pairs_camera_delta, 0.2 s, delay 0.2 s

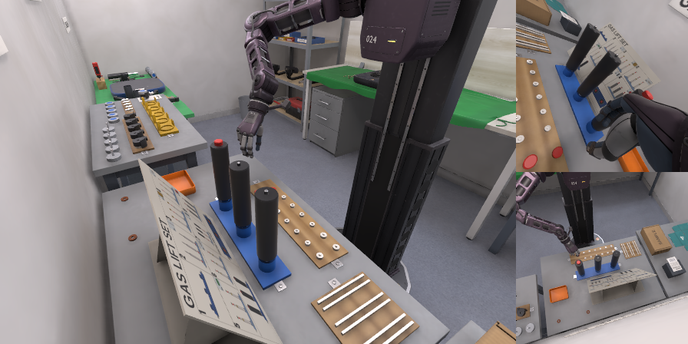R -14 -66 813, 2 84 54, -52 47 -71, 34, tips 13 17 104, 20 63 105, 5 63 105, -8 34 55, -18 33 50. Base. Camera 561, -2 -84 -54

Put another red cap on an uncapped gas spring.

position x=+8 y=+76 z=+55 rotation rx=-0.1 ry=-0.2 rz=-0.1 grip=+1 thumb thumb_x=+0 thumb_y=+0 thumb_z=+0 index index_x=+0 index_y=+0 index_z=+0 middle middle_x=+0 middle_y=+0 middle_z=+0 ring ring_x=+0 ring_y=-1 ring_z=+1 little little_x=+0 little_y=+0 little_z=+0 | base forward=+0 left=+0 turn_left=+0.0
